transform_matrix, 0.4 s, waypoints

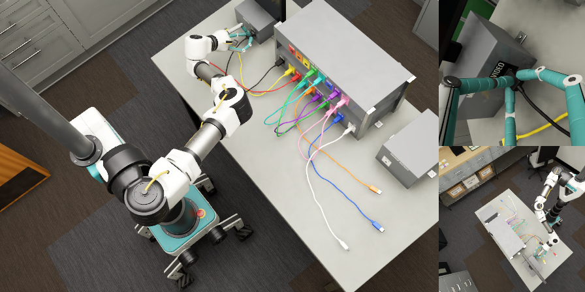R 691 265 51, 81 5 -58, -58 -5 -81, 8, tips 0 -3 194, 14 6 198, -13 4 198. Base. Camera 144 -611 1428, 11 38 -92, 79 -60 -15
matrix: 0.068 -0.578 0.813 0.691 -0.998 -0.048 0.049 0.265 0.010 -0.815 -0.580 0.051; gripper: 0.008; thumb: 0.000 -0.003 0.194; index: 0.014 0.006 0.198; middle: -0.013 0.004 0.198
base: 0.000 0.000 0.000

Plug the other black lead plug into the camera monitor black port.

matrix: -0.066 -0.577 0.814 0.700 -0.998 0.027 -0.062 0.265 0.014 -0.817 -0.577 0.050; gripper: 0.009; thumb: 0.000 0.003 0.192; index: -0.012 -0.008 0.187; middle: 0.013 -0.007 0.186
